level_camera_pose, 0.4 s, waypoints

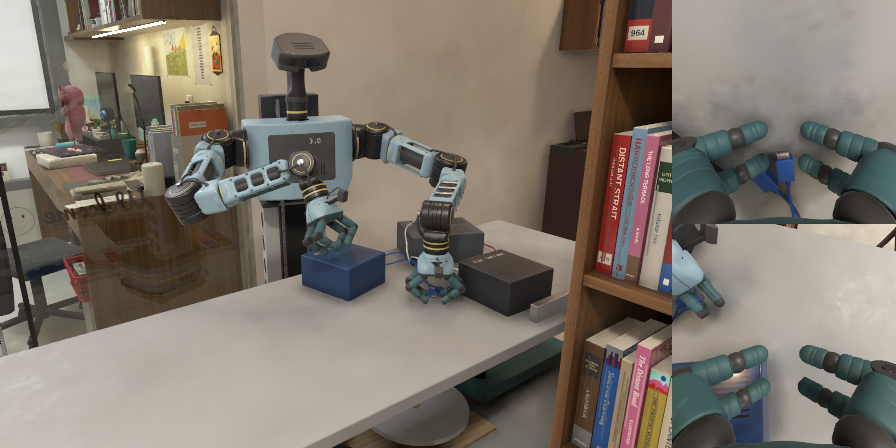R -2 425 1127, 35 85 -39, -69 -5 -72, 26, tips 19 -21 109, 19 21 109, -19 21 109, -19 -21 109. L 225 566 1152, 0 100 0, -99 0 10, 27, tips 19 22 109, 19 -22 109, -19 -22 109, -19 22 109. Base. Camera 559, -1 30 95, 100 2 0
R500606532535585461431495428026t500500500i500500500m500500500r500500500 L556642538500600500401500510027t500500500i500500500m500500500r500500500 B500500500

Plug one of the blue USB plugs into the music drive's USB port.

R500606532534585461431495428026m500501500 L556642538500600500401500510016t500495500i500505500m500505500r500495500
